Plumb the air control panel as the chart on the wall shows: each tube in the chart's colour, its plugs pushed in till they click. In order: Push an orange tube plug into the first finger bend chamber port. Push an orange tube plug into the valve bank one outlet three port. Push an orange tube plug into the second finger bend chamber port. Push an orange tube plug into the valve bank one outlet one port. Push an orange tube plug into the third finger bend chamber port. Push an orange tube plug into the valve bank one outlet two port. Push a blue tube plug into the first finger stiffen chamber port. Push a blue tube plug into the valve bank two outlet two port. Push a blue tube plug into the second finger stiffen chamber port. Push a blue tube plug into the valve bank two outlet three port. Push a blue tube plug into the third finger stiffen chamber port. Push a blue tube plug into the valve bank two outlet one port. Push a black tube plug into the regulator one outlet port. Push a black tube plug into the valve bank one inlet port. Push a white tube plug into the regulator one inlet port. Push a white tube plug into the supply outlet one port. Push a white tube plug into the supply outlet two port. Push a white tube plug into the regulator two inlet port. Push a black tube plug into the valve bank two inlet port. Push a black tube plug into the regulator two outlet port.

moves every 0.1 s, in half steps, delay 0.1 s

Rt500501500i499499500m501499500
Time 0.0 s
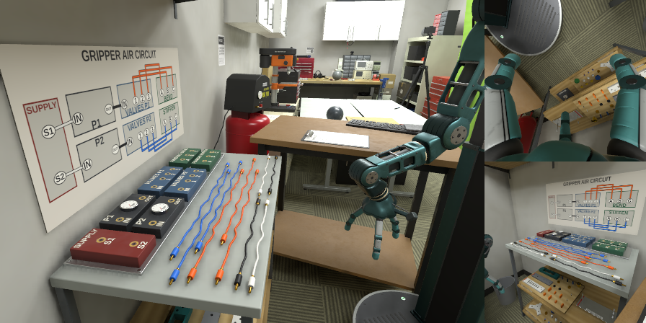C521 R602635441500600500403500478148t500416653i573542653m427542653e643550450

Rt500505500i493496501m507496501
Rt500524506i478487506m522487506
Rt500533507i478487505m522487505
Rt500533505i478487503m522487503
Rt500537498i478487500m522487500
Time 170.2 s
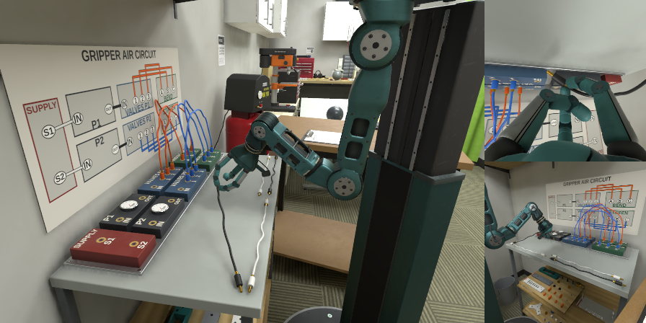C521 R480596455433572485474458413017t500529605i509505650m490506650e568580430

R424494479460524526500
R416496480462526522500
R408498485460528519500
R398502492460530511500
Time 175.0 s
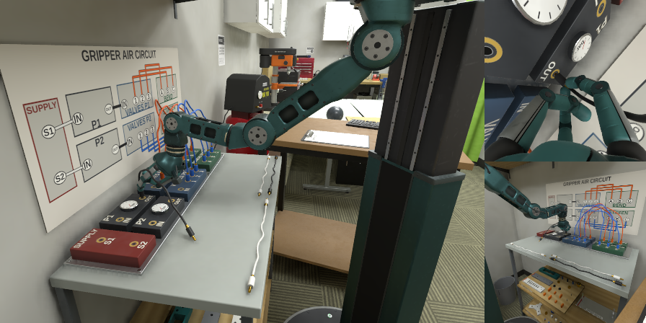C521 R419601458428568487432427499017t500529605i508505650m490506650e511550447

R503538500
hold
R501526498
R501508498
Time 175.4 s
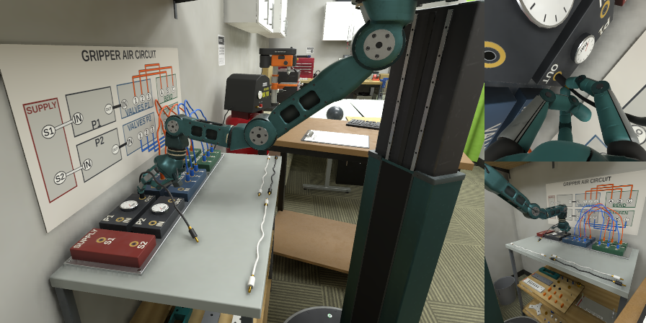C521 R419602458427567487433426499017t500529605i509505650m490506650e512550447

R503492500t500500501
R500488500t500500502
hold
hold
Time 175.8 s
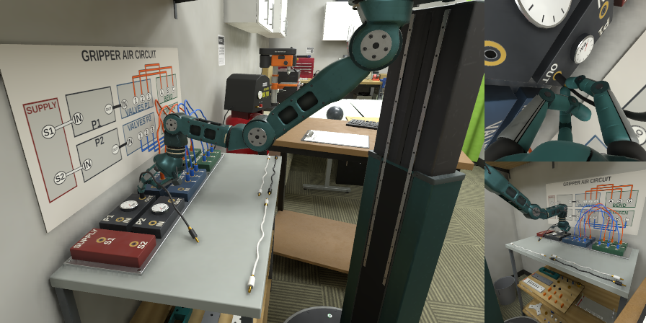C521 R419601458429569487430428500017t500529606i508505650m490506650e512551447

hold
Rt500500498i492495495m510495494
Ri509505499m491505499
hold
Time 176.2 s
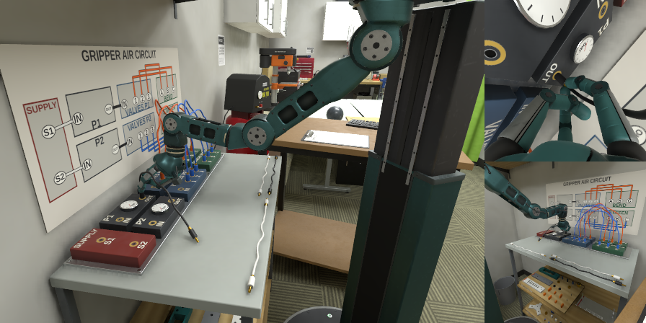C521 R419601458429569487430428499017t500529606i508505650m490506650e511550447

Ri509505499m491505499
Ri507504501m495503501
R503504500500500500500t500500501i502501502m500500502
Rt500500502i499499503m503499503
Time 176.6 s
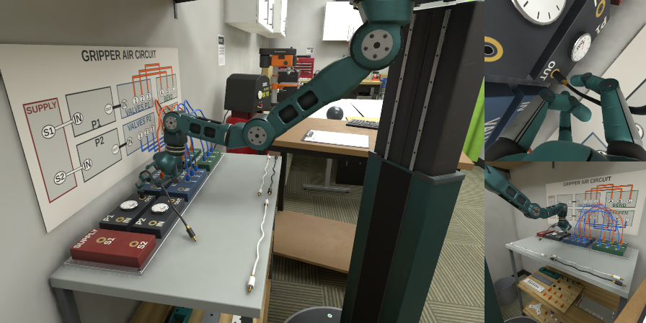C521 R419600458428569487431428499031t500529605i518510649m481511649e512550447

hold
hold
hold
hold
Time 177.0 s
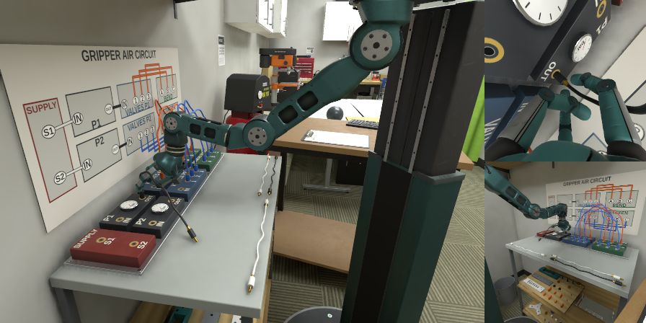C521 R419600458428568487431428499028t500529607i516510652m484510652e512551447

hold
Rm501500501
R502498501
R509480504502504497500
R511456508505508493500
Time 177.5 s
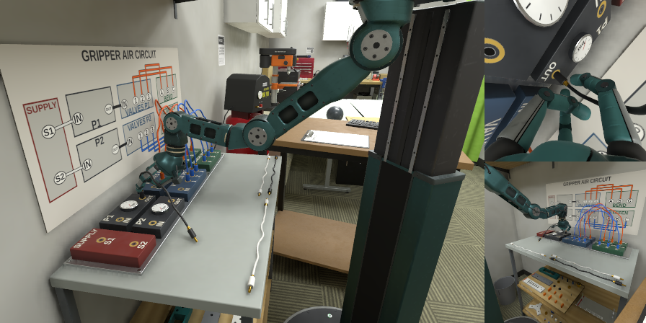C521 R419600458428569487431428499027t500529607i516509652m484509653e512551447

R489426502511518488500
R464404492515528481500
R453394477517536480500
R457398460517540480500
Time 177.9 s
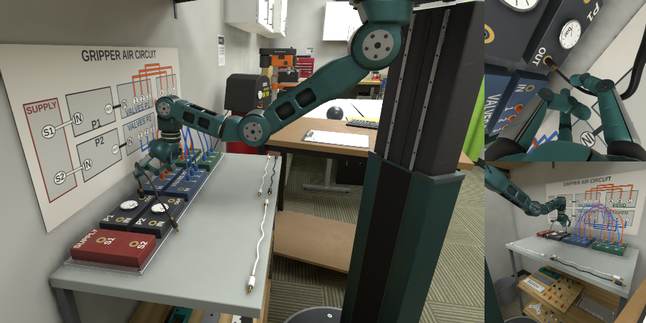C521 R417586459436577504423436505026t500529607i515509652m485509653e502539442

R482430441512544479500
R504464427509546480500
R524496417505546479500
R539518413502548480500
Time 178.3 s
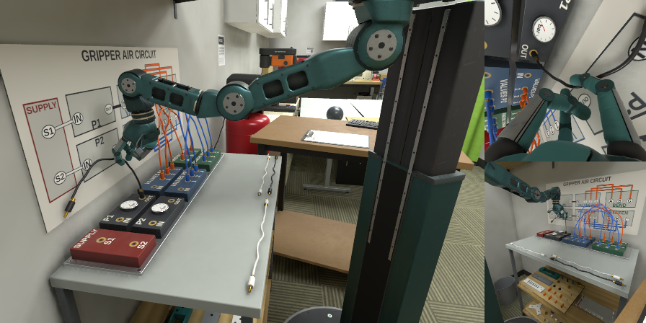C521 R414573449450583526420445522027t500529607i516509652m485509653e494525433

R548528414501550481500
R555526419501550484500
R563530424500548483500
R570538432499548480500
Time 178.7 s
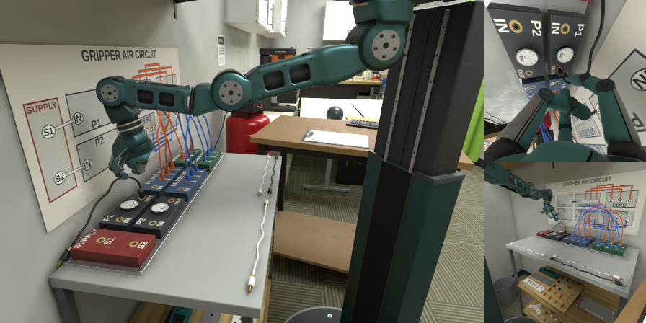C521 R425579429477587543427455552027t500529607i516509652m485509653e492519419

R573544441499550480500
R577550446497550481500
R579560450495548482500
R578560452497548483500
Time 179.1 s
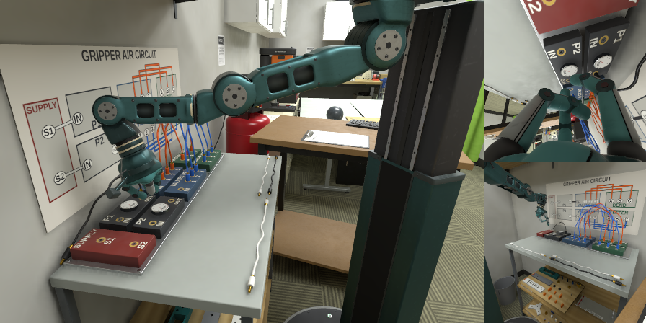C521 R440587418502589545442464573027t500529607i516509652m485509653e493521415

R574558461497540483500
R564554474499530484500
R548546490499518487500
R532534500500508490500
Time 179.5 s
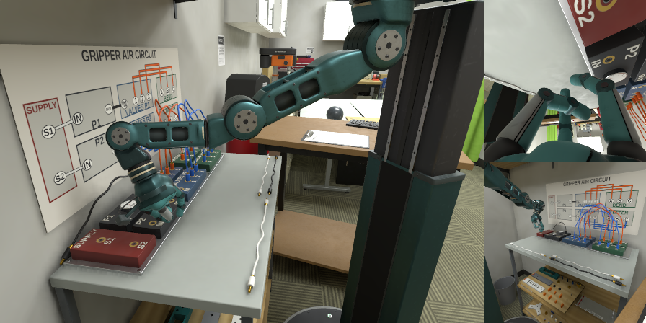C521 R456599410525588540462471588027t500529607i516509652m485509653e499534414

R515518503
hold
R500500500
hold
